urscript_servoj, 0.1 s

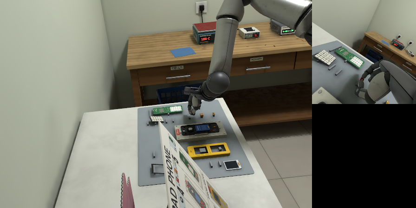R joints 131 51 6 122 53 69 3, 411 -367 852, 37 -7 -93, -18 -98 0, 4, tips 14 27 90, 15 49 92, 5 37 56, -9 35 50. Torso joints 778. Base. Camera 696 491 1418, -16 -85 -50, -97 24 -9
servoj([2.2945, 0.8940, 0.1075, 2.1251, 0.9267, 1.2008, 0.0459])
rq_move(244)
set_thumb([0.014, 0.027, 0.090])
set_index([0.015, 0.049, 0.092])
set_middle([0.005, 0.037, 0.056])
set_ring([-0.009, 0.035, 0.050])
set_torso([0.778])
set_base([0.000, 0.000, 0.0000])

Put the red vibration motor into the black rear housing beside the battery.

servoj([2.3167, 0.8658, 0.1395, 2.2050, 0.9636, 1.2610, 0.0903])
rq_move(255)
set_thumb([0.015, 0.030, 0.089])
set_index([0.015, 0.047, 0.091])
set_ring([-0.009, 0.034, 0.050])
